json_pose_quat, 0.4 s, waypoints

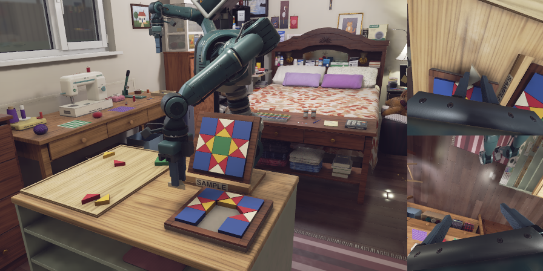R 343 -330 380, 0 0 -100, 0 100 0, 110. L 227 609 76, 0 0 -100, -48 -88 0, 27. Base. Camera 181 1415 461, -3 -95 -31, -100 4 -3
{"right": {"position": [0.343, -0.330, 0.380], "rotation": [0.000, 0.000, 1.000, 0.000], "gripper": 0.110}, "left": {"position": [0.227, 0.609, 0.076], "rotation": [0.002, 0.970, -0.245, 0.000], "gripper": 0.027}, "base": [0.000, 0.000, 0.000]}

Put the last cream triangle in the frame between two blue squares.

{"left": {"position": [0.172, 0.720, 0.074], "rotation": [0.000, 0.967, -0.253, 0.000], "gripper": 0.021}}
